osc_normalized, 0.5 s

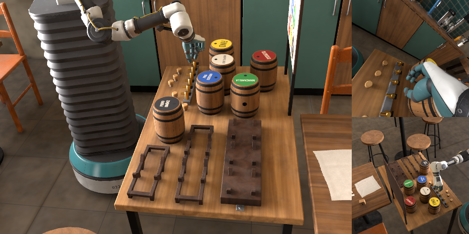R 474 -366 140, 0 -1 -100, 50 87 -1, 20, tips 16 30 124, 23 65 125, 6 65 124, -10 40 66, -21 39 59. Base. Camera 345 -1784 918, 2 80 -60, 99 -10 -10

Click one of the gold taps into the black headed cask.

[-0.031, 0.117, -0.229, 0.006, -0.007, 0.353, 0.46, 0.000, 0.000, 0.000, 0.000, 0.000, 0.000, 0.000, 0.000, 0.000, 0.000, 0.008, 0.000, 0.000, 0.000, 0.000, 0.000, 0.000, 0.000]
